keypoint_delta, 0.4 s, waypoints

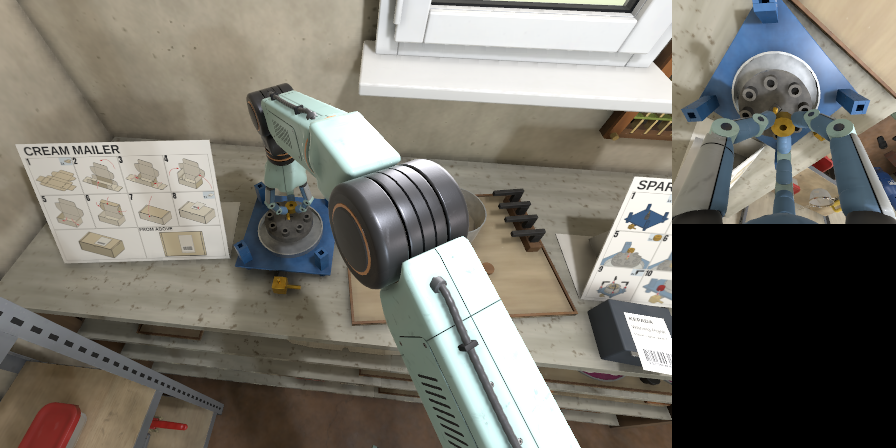R -104 575 477, 0 100 -1, 11 -1 -99, 21, tips 0 -19 147, 16 9 146, -16 9 146. Base. Camera 1545, 0 81 59, 100 0 0

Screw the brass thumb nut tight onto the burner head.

R488512506498499487497499517t500512495i488492493m514491492
